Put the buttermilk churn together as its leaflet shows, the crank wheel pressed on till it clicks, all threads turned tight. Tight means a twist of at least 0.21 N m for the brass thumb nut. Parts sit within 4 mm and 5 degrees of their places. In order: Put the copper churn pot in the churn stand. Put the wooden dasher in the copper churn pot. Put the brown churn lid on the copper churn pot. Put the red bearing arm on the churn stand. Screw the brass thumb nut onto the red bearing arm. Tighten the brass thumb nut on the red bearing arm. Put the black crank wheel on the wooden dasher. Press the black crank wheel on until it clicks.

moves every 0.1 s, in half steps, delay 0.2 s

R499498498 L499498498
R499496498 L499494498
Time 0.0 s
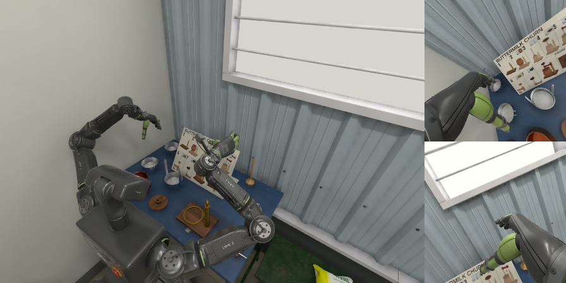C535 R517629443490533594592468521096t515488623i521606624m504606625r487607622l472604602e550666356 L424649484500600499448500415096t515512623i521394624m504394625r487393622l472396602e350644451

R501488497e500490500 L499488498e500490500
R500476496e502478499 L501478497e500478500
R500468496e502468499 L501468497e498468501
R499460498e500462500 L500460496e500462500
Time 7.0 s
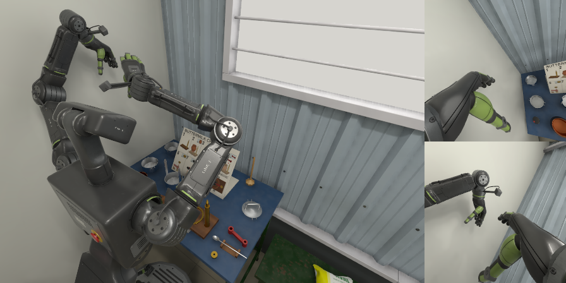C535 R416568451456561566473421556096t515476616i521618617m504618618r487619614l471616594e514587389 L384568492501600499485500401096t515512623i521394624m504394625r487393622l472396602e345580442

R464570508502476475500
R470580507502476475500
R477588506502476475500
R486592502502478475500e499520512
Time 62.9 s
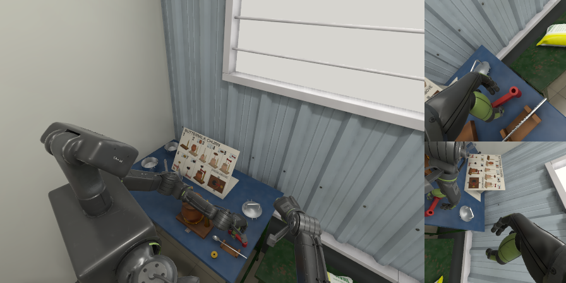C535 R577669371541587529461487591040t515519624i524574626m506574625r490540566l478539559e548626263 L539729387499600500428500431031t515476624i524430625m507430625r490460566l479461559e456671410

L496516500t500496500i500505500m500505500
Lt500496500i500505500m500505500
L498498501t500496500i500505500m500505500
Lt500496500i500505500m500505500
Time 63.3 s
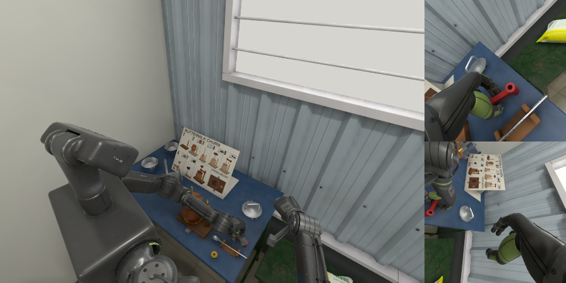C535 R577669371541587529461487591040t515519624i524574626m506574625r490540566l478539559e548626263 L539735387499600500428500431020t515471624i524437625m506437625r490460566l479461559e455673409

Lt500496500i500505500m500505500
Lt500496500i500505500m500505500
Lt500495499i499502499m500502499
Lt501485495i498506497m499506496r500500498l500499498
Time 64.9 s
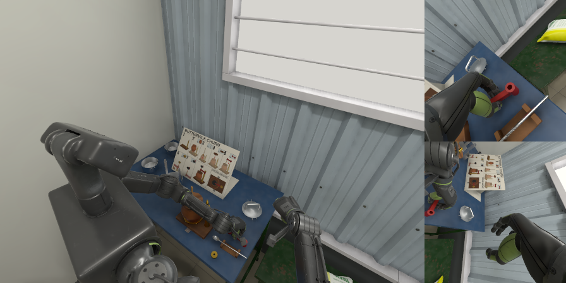C535 R577669371541587529461487591040t515519624i524574626m506574625r490540566l478539559e548626263 L539735388499600500428500431008t515466624i524442625m506442625r490459557l479459552e455673409

L491448495e505480515
L485444492500502500500r499499499
L485458492500514500500
L487478495500526500500
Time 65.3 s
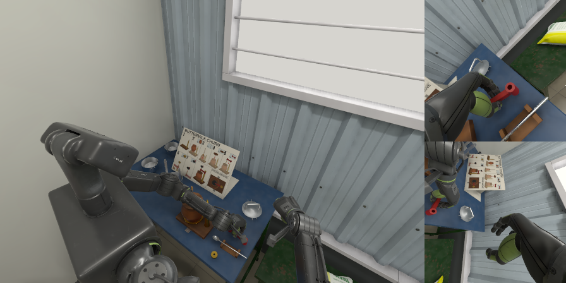C535 R577669371541587529461487591040t515519624i524574626m506574625r490540566l478539559e548626263 L538726387500600500427500431008t515466624i524442625m506442625r490458557l478459551e455670412

L486484494500532500500
L482484491500536500500
L477482489499538498500
L475480485499538498500e482484536
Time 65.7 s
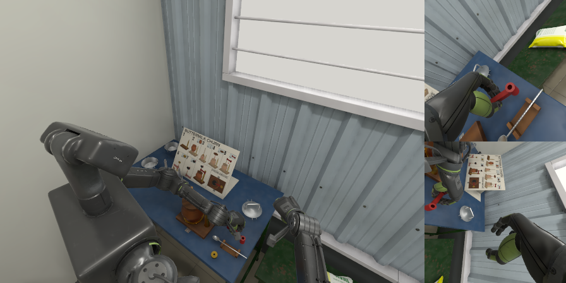C535 R577669371541587529461487591040t515519624i524574626m506574625r490540566l478539559e548626263 L535722385499600500416500446008t515466624i524442625m506442625r490458556l478459551e451668419

L475478485500538500500e485480534
L475480485500538500500e485482529
L475480485499538498500e483482528
L473480486499536498500e484480528
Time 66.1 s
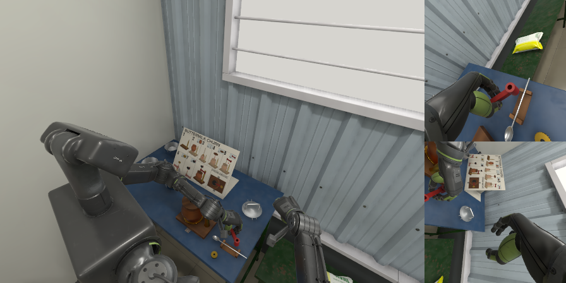C535 R577669371541587529461487591040t515519624i524574626m506574625r490540566l478539559e548626263 L531718382500600501404500473008t515466624i524442625m506442625r490458556l478459551e447665426

L473478486500536500500
L473480486500538500500
L476478487500538500500
L475478490500538500500
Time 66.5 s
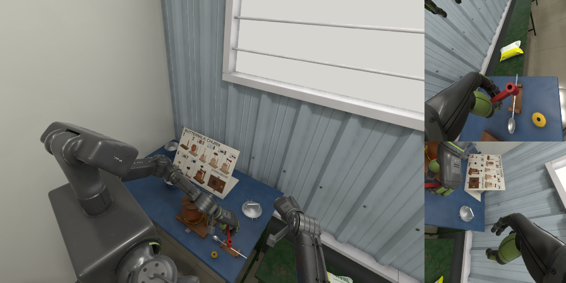C535 R577669371541587529461487591040t515519624i524574626m506574625r490540566l478539559e548626263 L525714379501600501400501501008t515466624i524442625m506442625r490458556l478459551e444660432

L475476490500538500500
L474478493498536501500
L475476494497536499500
L476476496499538498500
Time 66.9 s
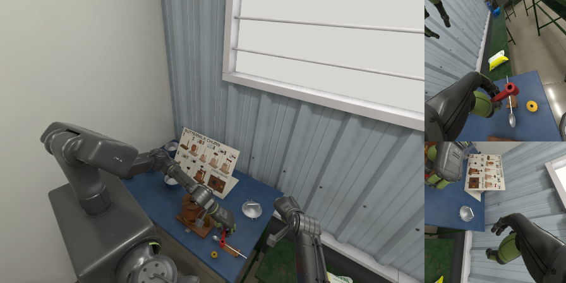C535 R577669371541587529461487591040t515519624i524574626m506574625r490540566l478539559e548626263 L521710377501600500404500530008t515466624i524442625m506442625r490458556l478459551e441654437

L477474498500538500500
L478472500500538500500
L477470502500538500500
L475470508500538500500e494466514
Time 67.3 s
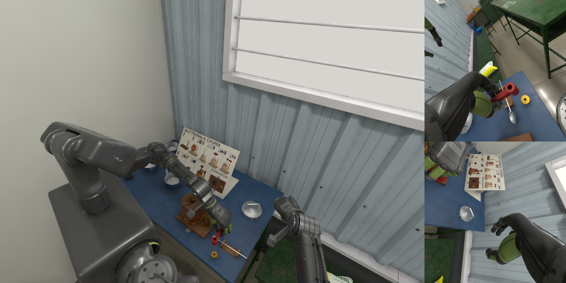C535 R577669371541587529461487591040t515519624i524574626m506574625r490540566l478539559e548626263 L516705376501600500417501555008t515466624i524442625m506442625r490458556l478459551e439648441

L475464512500538500500
L474460515500538500500
L473458522500538500500
L474456528500538500500
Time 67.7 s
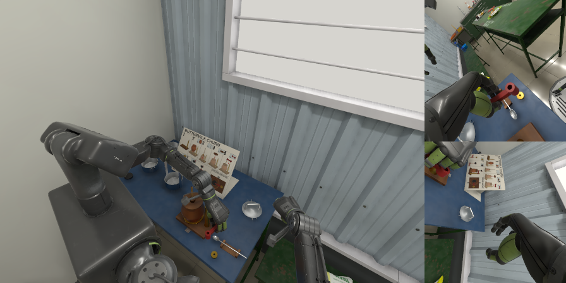C535 R577669371541587529461487591040t515519624i524574626m506574625r490540566l478539559e548626263 L511698378501600499436501576008t515466624i524442625m506442625r490458556l478459551e437641444

L476452534500538500500
L478450537500538500500
L477450540500538500500
L475450541500538500500
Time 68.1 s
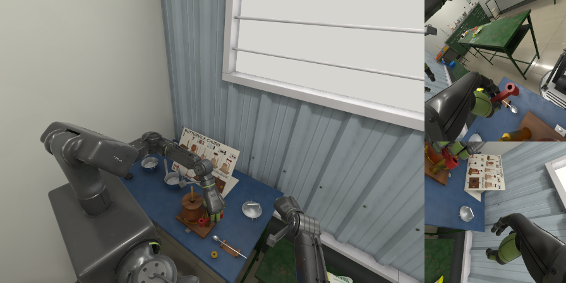C535 R577669371541587529461487591040t515519624i524574626m506574625r490540566l478539559e548626263 L506688384501600499460501592008t515465624i524442625m506442625r490458556l478459551e434638446

L476450538500538500500
L476450538500538500500
L477450540501538502500
L477450540501538502500e508474498
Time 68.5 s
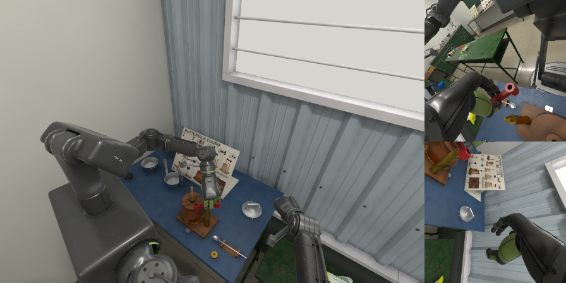C535 R577669371541587529461487591040t515519624i524574626m506574625r490540566l478539559e548626263 L501678393501600498488502599008t515465624i524442625m506442625r490458556l478459551e433635447

L478450537500538500500e508472498
L477454535500538500500t501477491m500512495e512476497
L481466529501538502500e521480492
Re501500502 L486478522501538502500
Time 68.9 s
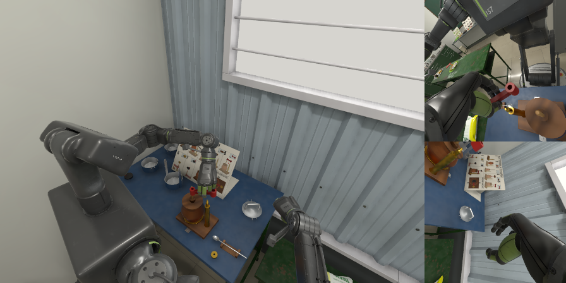C535 R577669371541587529461487591040t515519624i524574626m506574625r490540566l478539559e548626263 L497667401500600498516502599008t515466624i524442625m506442625r489458556l478459551e435630447

L485498520500536500500
L486516522500536500500
L490534516500532500500
L495534504502526499500e515510490
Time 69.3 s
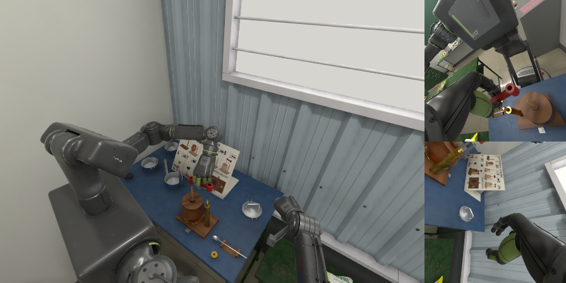C535 R577669370541587529461487591040t515519624i524574626m506574625r490540566l478539559e548626263 L494664406499600498543502590008t515466624i524442625m507442626r489458556l478459551e438628445

L496528500502518499500e516498492
L496518500500512500500e511492495
L497508499500506500500
L497500499
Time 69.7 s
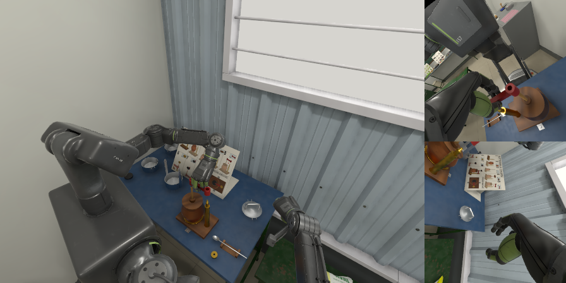C535 R577669371541587529461487591040t515519624i524574626m506574625r490540566l478539559e548626263 L493671408499600498559502581008t515466624i524443625m507442626r489458556l478459551e440629444

hold
hold
L496500500499496498500
L494502501497492499500
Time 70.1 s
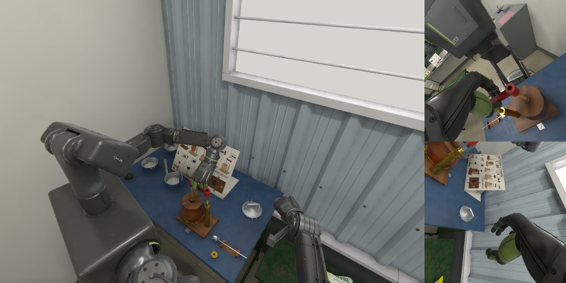C535 R577669371541587529461487591040t515519624i524574626m506574625r490540566l478539559e548626263 L493672408499600498560502580008t515466624i524443625m507442626r489458556l478459551e441628444

L494506501497492499500t503476490m498513493
L494506501499494498500
L496508500
L497510499
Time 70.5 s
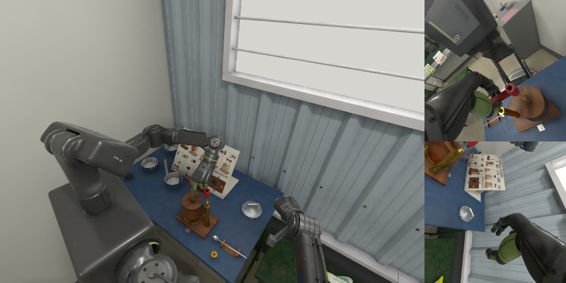C535 R577669371541587529461487591040t515519624i524574626m506574625r490540566l478539559e548626263 L493674408500600497556503583008t515466624i524442625m506442625r489458556l478459551e439630445

L497512499
L498510501
hold
L496500500
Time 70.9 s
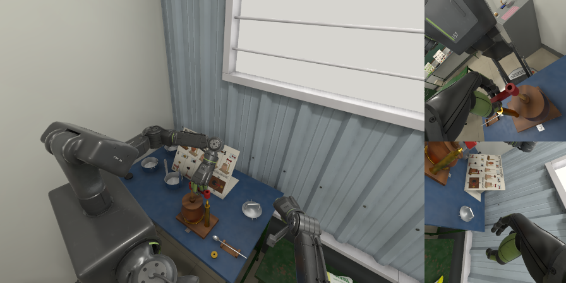C535 R577669371541587529461487591040t515519624i524574626m506574625r490540566l478539559e548626263 L493677408500600497555502583008t515466624i524442625m506442625r489458556l478459551e438631445

hold
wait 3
L499506498500502500500
L501514497501504502500
L501520497501504502500
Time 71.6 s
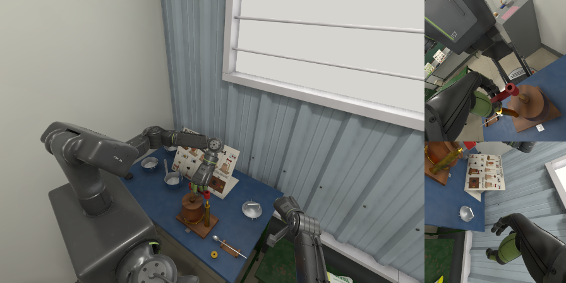C535 R577669371541587529461487591040t515519624i524574626m506574625r490540566l478539559e548626263 L493677408500600497556502583008t515466624i524442625m506442625r489458556l478459551e439632445

L499520498501504502500
L497518499
L497516499
L496514500
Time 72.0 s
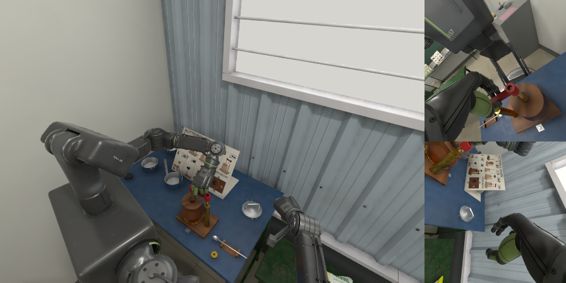C535 R577669371541587529461487591040t515519624i524574626m506574625r490540566l478539559e548626263 L493682408498600498558503581008t515466624i524442625m506442625r489458556l478459551e440634444

L496510500
L497508499
L497508499
L497508499
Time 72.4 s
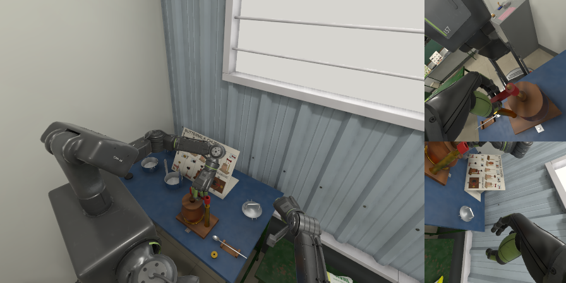C535 R577669371541587529461487591040t515519624i524574626m506574625r490540566l478539559e548626263 L493685408498600498558503581008t515466624i524442625m506442625r490458556l478459551e440636443

L498510501
L498514501
L497518499e504500498
L497518499e504500498
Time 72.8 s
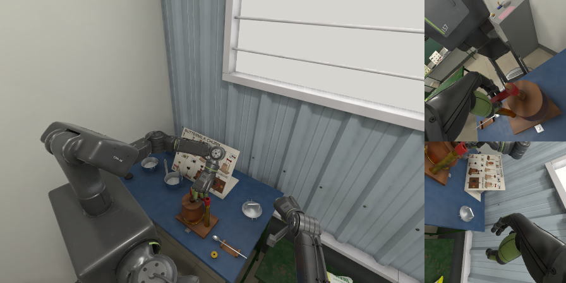C535 R577669371541587529461487591040t515519624i524574626m506574625r490540566l478539559e548626263 L493688408498600498558503581008t515466624i524442625m506442625r489458556l478459551e440638443

L497514499e501508497
L497508499
hold
hold
